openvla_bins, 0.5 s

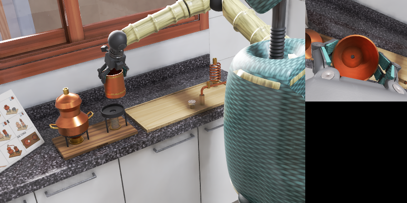R -190 -122 1809, -19 60 78, 84 -31 44, 99. Base. Camera 1896, -9 -89 -45

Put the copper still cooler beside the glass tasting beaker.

113 174 135 128 128 128 204 128 128 128
